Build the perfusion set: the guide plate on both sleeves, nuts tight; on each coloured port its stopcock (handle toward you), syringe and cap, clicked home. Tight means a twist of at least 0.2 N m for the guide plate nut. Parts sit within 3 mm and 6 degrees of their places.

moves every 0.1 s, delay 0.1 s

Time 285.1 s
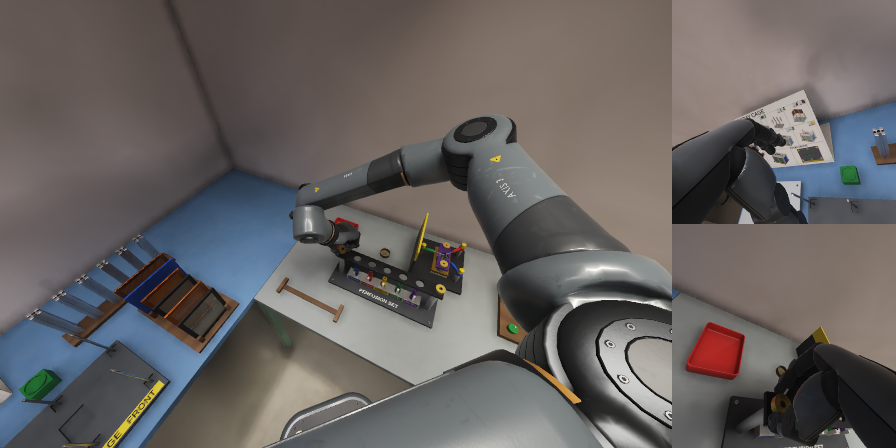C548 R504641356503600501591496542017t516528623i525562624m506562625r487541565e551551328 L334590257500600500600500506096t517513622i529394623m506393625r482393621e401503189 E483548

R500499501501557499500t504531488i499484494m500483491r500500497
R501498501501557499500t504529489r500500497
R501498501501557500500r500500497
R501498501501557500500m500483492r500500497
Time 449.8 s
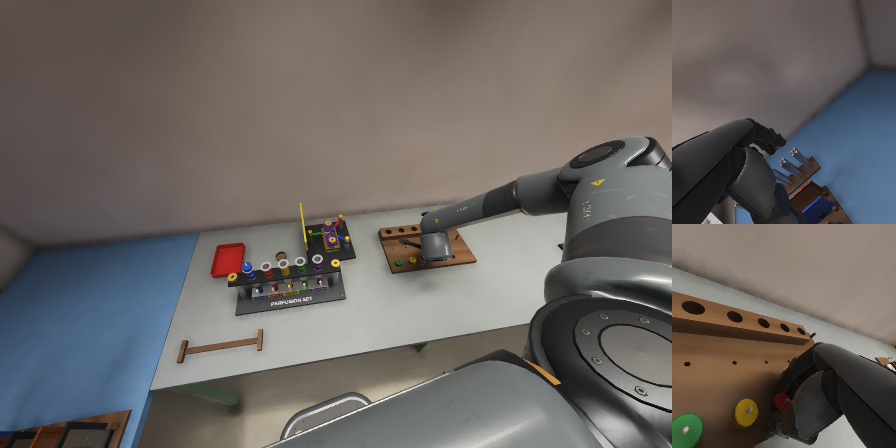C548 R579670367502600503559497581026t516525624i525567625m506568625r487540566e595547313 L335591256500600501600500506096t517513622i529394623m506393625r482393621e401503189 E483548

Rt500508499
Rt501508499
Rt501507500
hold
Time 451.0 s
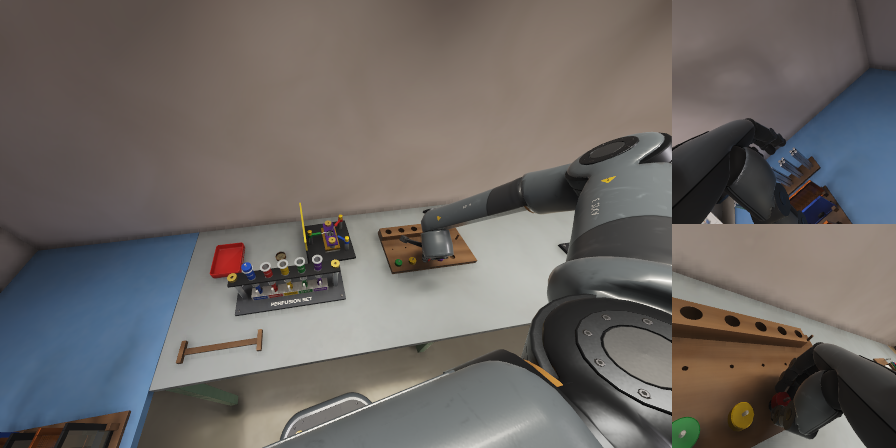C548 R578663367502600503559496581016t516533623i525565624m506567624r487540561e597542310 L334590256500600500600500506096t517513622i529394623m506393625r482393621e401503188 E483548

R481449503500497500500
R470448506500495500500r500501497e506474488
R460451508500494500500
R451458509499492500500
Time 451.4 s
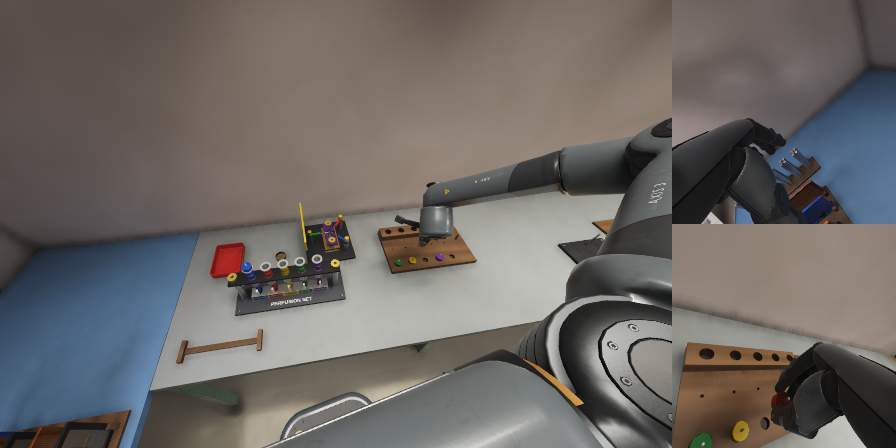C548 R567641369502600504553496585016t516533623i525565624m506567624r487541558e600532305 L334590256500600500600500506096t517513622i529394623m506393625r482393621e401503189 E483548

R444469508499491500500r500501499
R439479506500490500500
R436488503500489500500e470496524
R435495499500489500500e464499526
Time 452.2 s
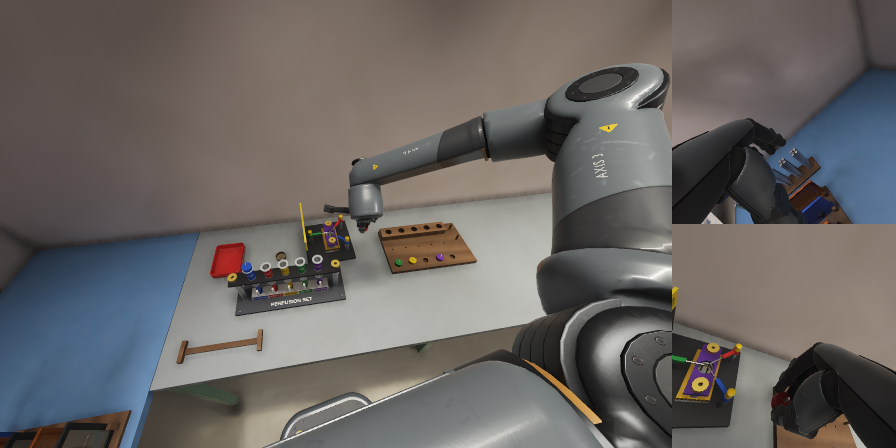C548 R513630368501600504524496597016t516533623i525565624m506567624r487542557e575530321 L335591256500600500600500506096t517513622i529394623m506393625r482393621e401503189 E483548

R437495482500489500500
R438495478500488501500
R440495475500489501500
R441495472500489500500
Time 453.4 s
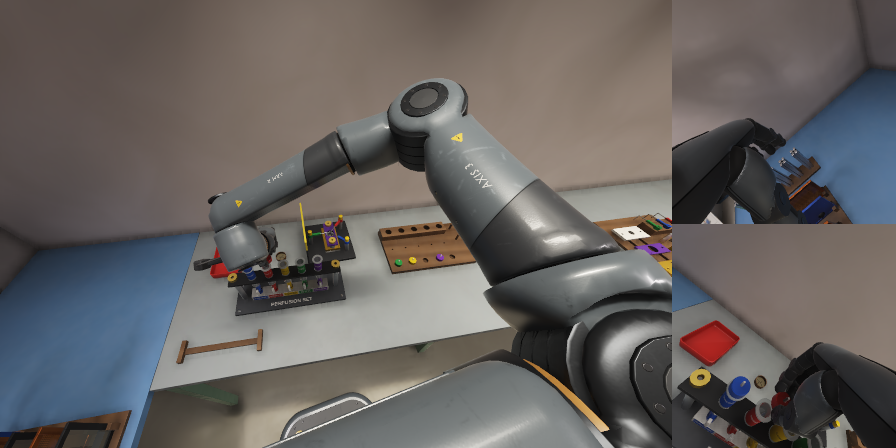C548 R450626334500600504484497599016t516533623i525565624m506567624r487542557e529534324 L335591256500600500600500506096t517513622i529394623m506393625r482393621e401503189 E483548

R499499499
hold
hold
R500505499499500499500
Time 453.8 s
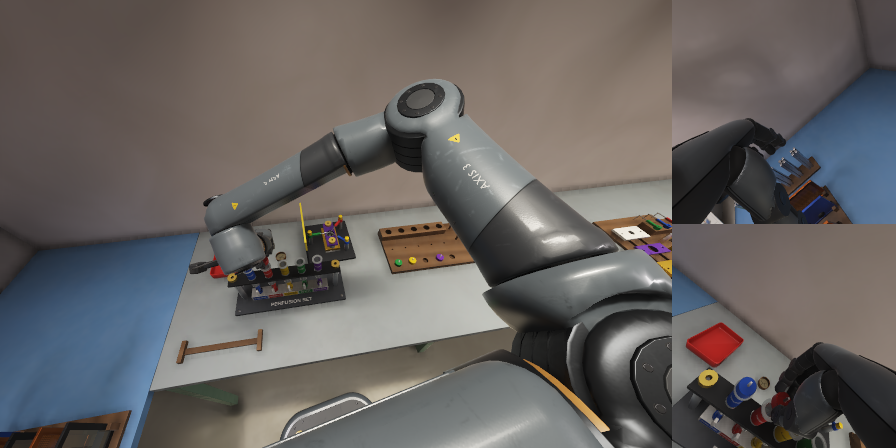C548 R449626334499600504483496599016t516533623i525565624m506567624r487542557e529534324 L334591256500600500600500506096t517513622i529394623m506393625r482393621e401503189 E483548

R500510499498500497500
R501511499
R501508500
R500504500
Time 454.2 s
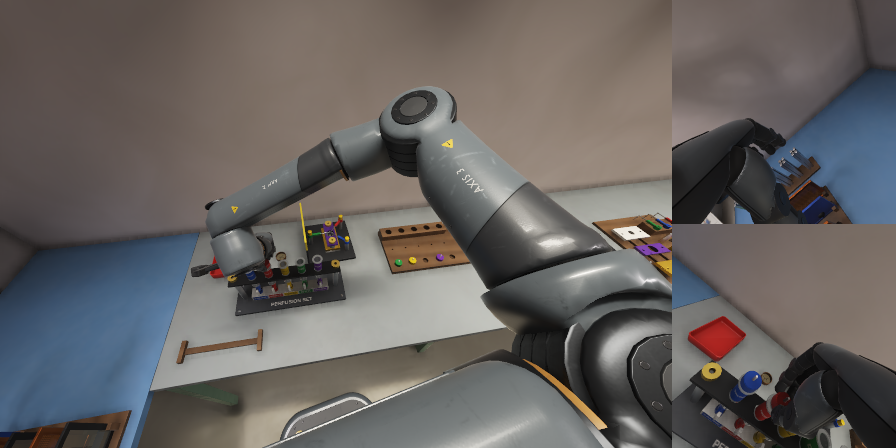C548 R449630333502600502483499599016t516533623i525565624m506567624r487542557e528537324 L335591256500600500600500506096t517513622i529394623m506393625r482393621e401503189 E483548

R500502500
Rt506532486r500501500
hold
hold
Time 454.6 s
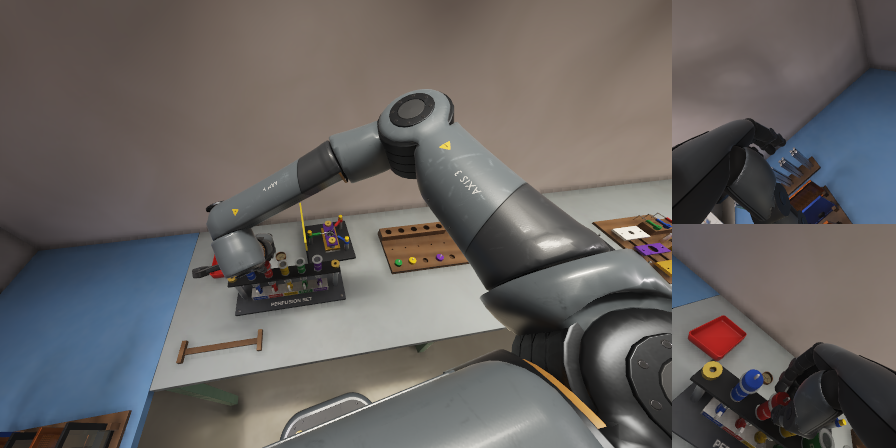C548 R449630333502600502483498599016t516533623i525565624m506567624r486543557e528537324 L335591256500600500600500506096t517513622i529394623m506393625r482393621e401503189 E483548

R501503500
R501507500
R501510500
R501514500
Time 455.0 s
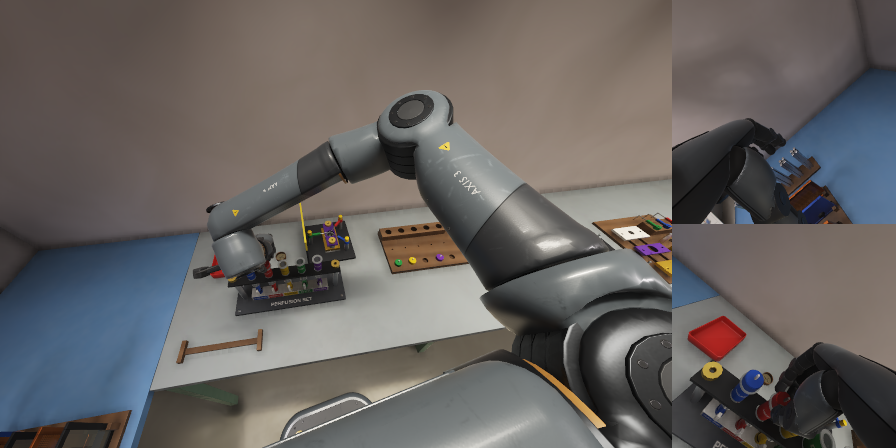C548 R449631334501600503483498599016t516533623i525564624m506567624r486543557e527538325 L334590257500600501600500506096t517513622i529394623m506393625r482393621e401503189 E483548

R501517500
R502519500
R502519500
R503518500
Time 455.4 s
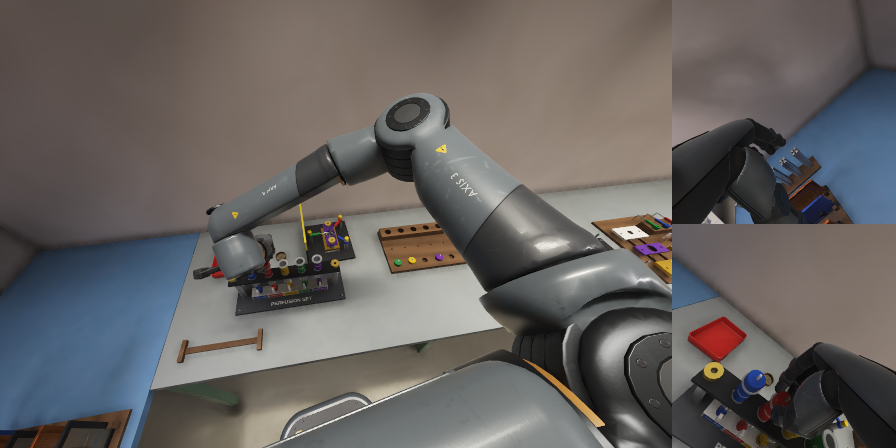C547 R448631335500600503483497599015t516533623i525564624m506566623r486543557e526538325 L334590257499600501600501506096t517513622i529394623m506393625r482393621e400503190 E483548

R503513500t505533485m500485494
R502507501
R501501501
R501497500
R500496500
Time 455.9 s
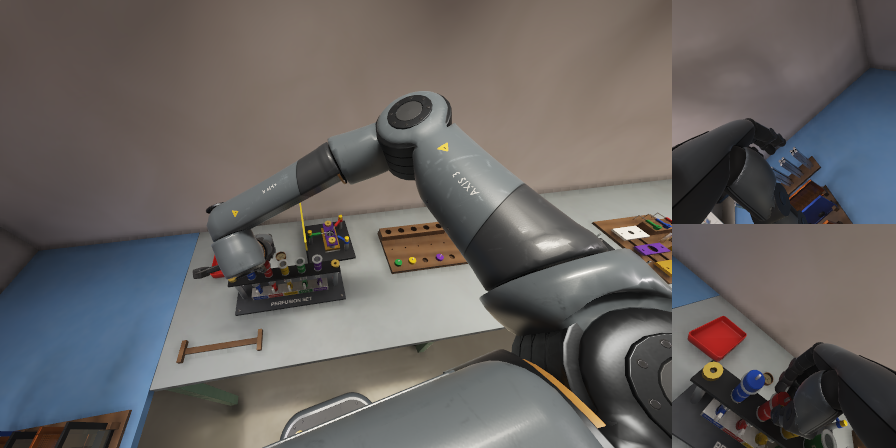C548 R449630334501600502483498599016t516533623i525564624m506567624r486543557e528537324 L335591256500600500600500506096t517513622i529394623m506393625r482393621e401503189 E483548

R500497500
hold
hold
Rt504525490i499488496m500488496
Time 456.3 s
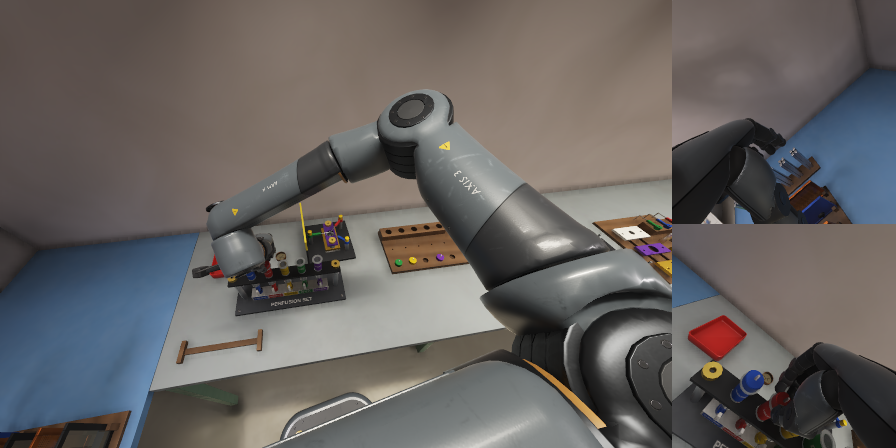C548 R449630333502600502483498599016t516533624i525564624m506567624r486543557e528537324 L335590256500600500600500506096t517513622i529394623m506393625r482393621e401503189 E483548

Rt501509498i500496499m500496499
Rt500499500i500501500m500501500
Rt500499500i500501500
Rt500499500i500502500m500502500
R501497500t500499500i500502500m500502500
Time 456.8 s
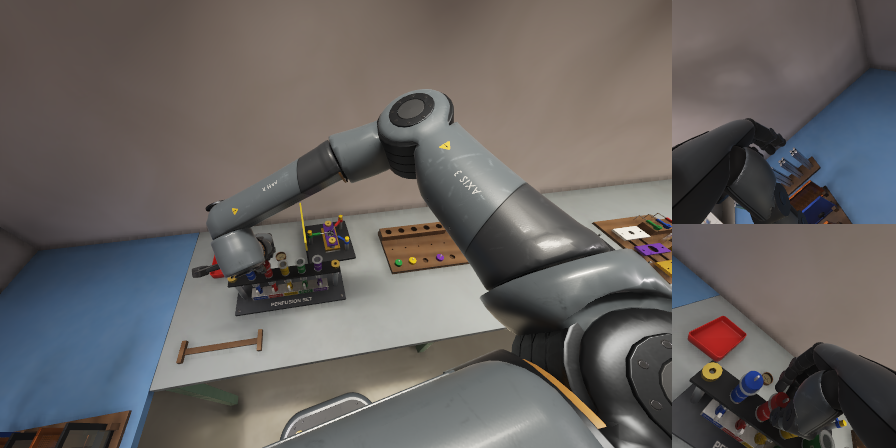C548 R449630334501600502483498599021t516530624i525567624m506569625r486543557e528537324 L335591256500600500600500506096t517513622i529394623m506393625r482393621e401503189 E483548

R504490501500501500500t500494500i501505500m500505500r500499501
R511483503500502500500t501488499i501509500m500509500r500499505
R526482506500505500500i501507500m500506500r500498506
R542486510500508500500i500503500m500502500r500498506
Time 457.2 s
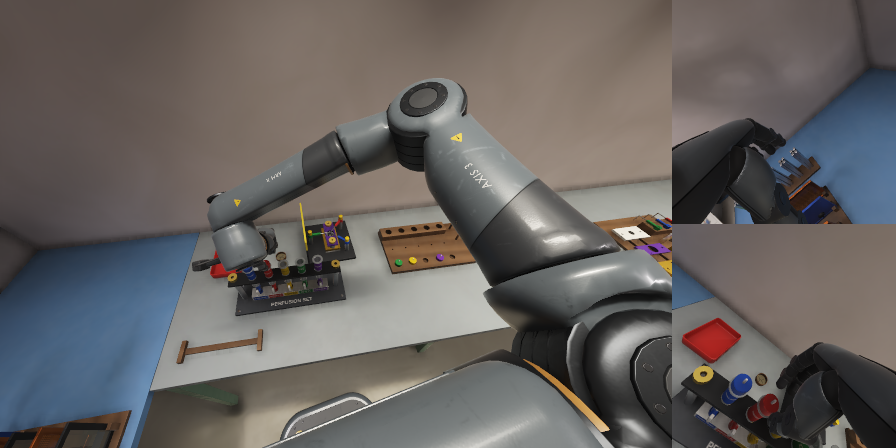C548 R454624335501600502487498599038t517521623i526575624m506577625r487541561e534532325 L335591256500600500600500506096t517513622i529394623m506393625r482393621e401503189 E483548

R554490514500510500500t500498500m500498500r500499505
R560493515500512500500
R562498516500512500500r500500502
R562502516500512499500
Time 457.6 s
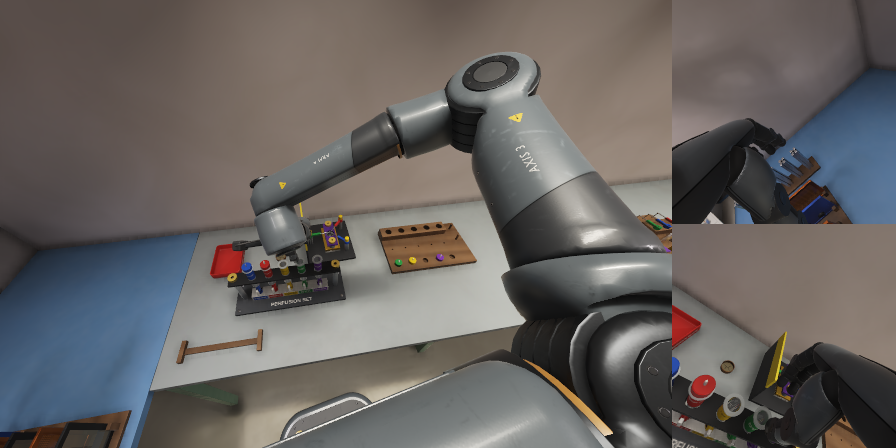C548 R478621342501600502503498600040t517518623i526575624m506575625r487540566e553527325 L334591256500600500600500506096t517513622i529394623m506393625r482393621e401503189 E483548

R562508515500512499500
R561513514500512499500
R560517514500512500500
R559519515501512500500
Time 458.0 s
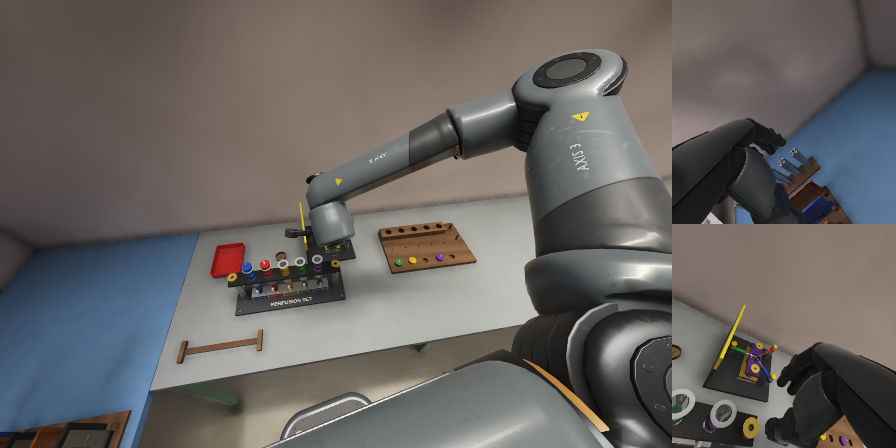C548 R505626348501600502521498598040t517518623i526575624m506575625r487540566e572527322 L335591256500600500600500506096t517513622i529394623m506393625r482393621e401503189 E483548

R559518515501512499500e533503487
R559515515500512499500e533501484
R560511515500511500500e535501480
R561509515501512500500e533501479
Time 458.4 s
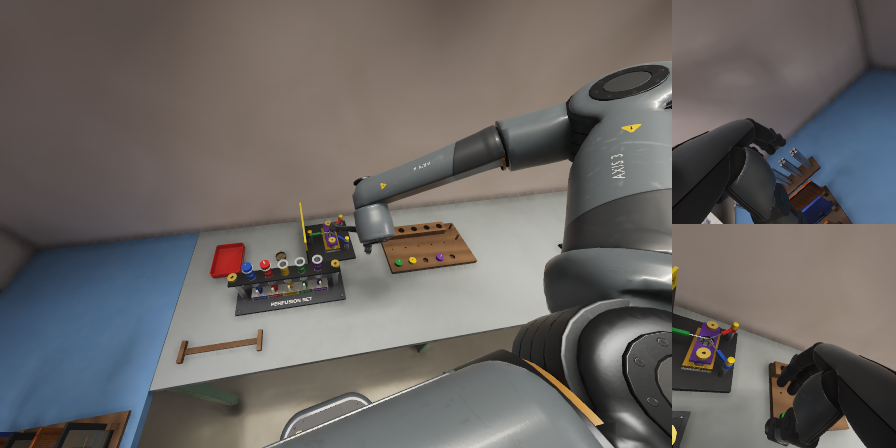C548 R531632355501600502538497593040t517518623i526575624m506575625r487540566e588528314 L335590256500600500600500506096t517513622i529394623m506393625r482393621e401503189 E483548

R560513515501512500500
R557520514500511499500
R552529513500510499500
R545537512501509500500
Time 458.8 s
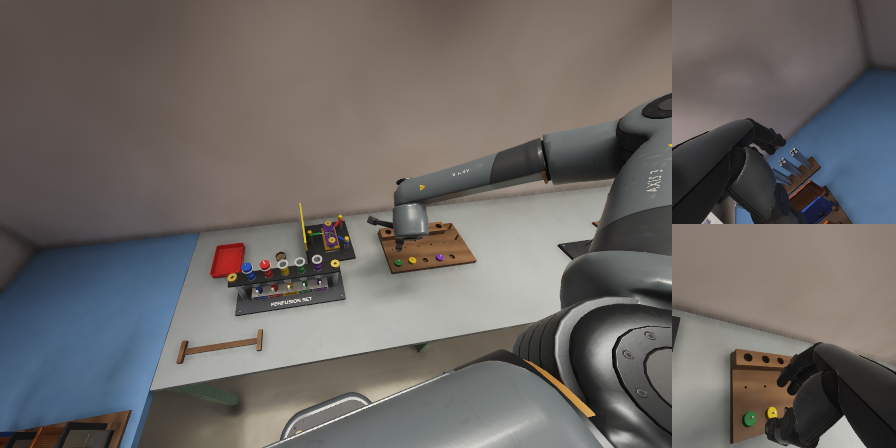C548 R553639361502600502551497586040t517518623i526575624m506575625r487540566e595530309 L334591256500600500600500506096t517513622i529394623m506393625r482393621e401503189 E483548

R533540508501506500500
R521538505501504500500
R511530503e489516512
R504521501500501499500
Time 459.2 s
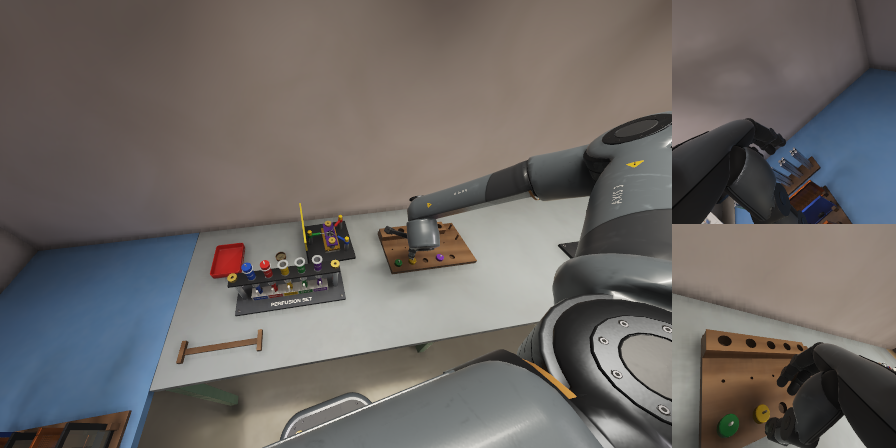C548 R566657365502600503558497581040t517519623i526575624m506575625r487540566e594539312 L334591256500600500600500506096t517513622i529394623m506393625r482393621e401503189 E483548

R500511500
hold
hold
hold
hold
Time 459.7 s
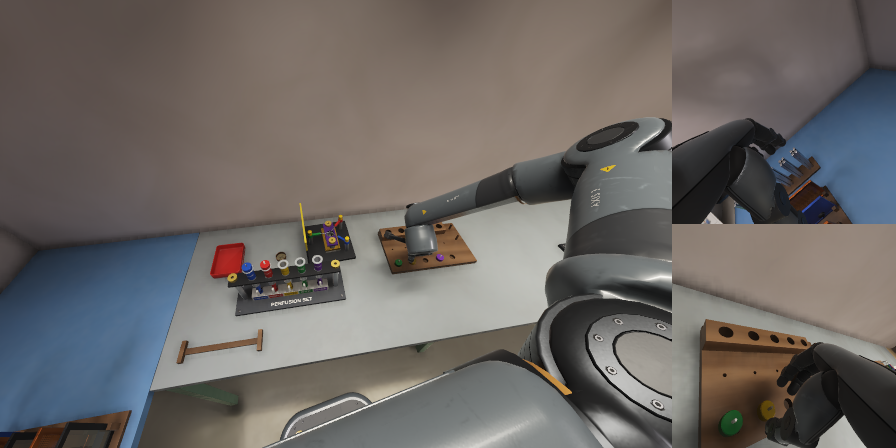C548 R566660365503600503558496581040t517519623i526575624m506575625r487540566e593541314 L334591256500600500600500506096t517513622i529394623m506393625r482393621e401503189 E483548

R500504501
R500508501
R500507501
R500504501
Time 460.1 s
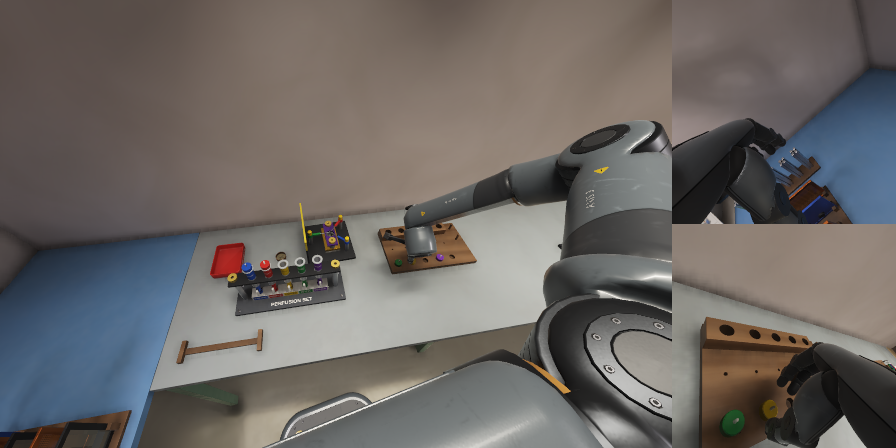C548 R566663365503600503559496581040t517519623i526575624m506575625r487540566e592543314 L335591256500600500600500506096t517513622i529394623m506393625r482393621e401503189 E483548

R501502500
R501503499
R500507500
R500513500
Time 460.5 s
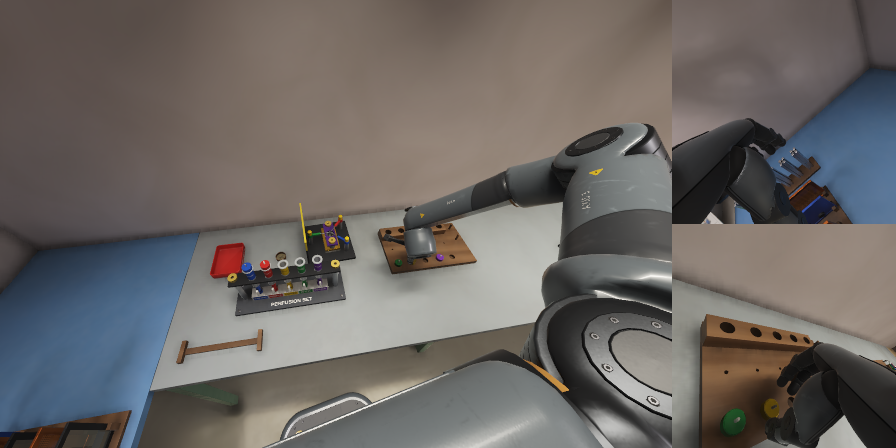C548 R567665365503600503558496581040t517519623i526575624m506575625r487540566e591544315 L334591256500600500600500506096t517513622i529394623m506393625r482393621e401503189 E483548

R500515500
R500514500
R500508500
R500503499501500500500
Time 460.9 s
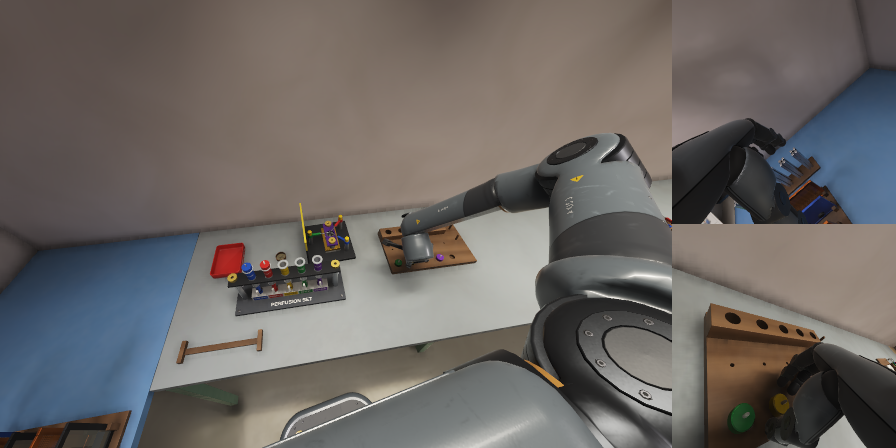C548 R567670365503600502559497581040t517518623i526575624m506575625r487540566e589548316 L335591256500600500600500506096t517513622i529394623m506393625r482393621e401503189 E483548

hold
hold
R500502500
R500504500
hold
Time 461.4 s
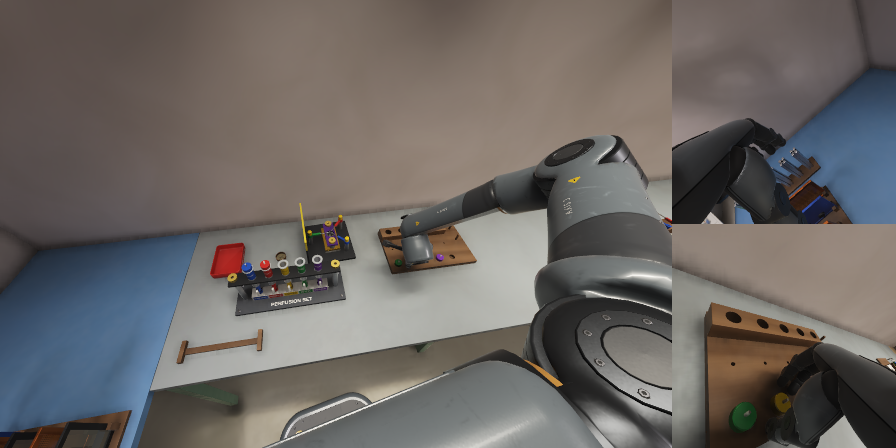C548 R566670365502600503559496581039t516519623i526575624m506575625r487540566e589548317 L335591256500600500600500506096t517513622i529394623m506393625r482393621e401503189 E483548

R501504500t501499501
hold
hold
Rt501505500i500496500m500495500
hold
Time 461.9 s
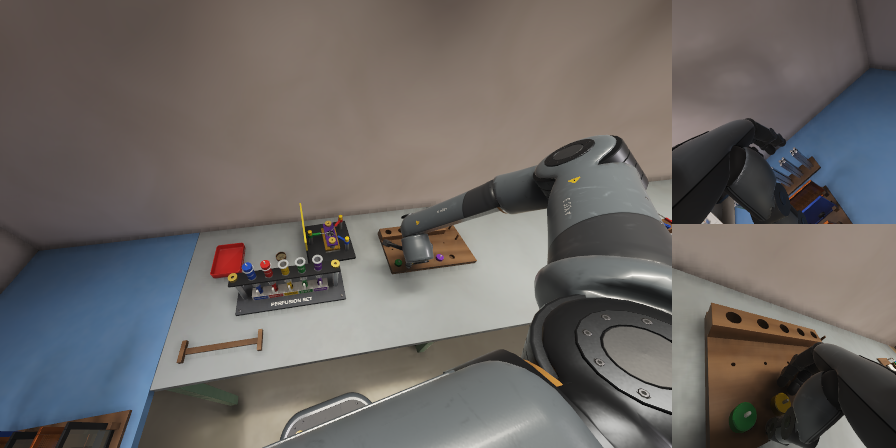C548 R567670366502600503559497581039t516519624i526575624m506575625r487540566e589548317 L335591256500600501600500506096t517513622i529394623m506393625r482393621e401503189 E483548

Rt501505500i500496500m500495500
Rt501505500i500496500m500495500
Rt501505500i500496500m500495500
Rt501506500i500496500m500495500
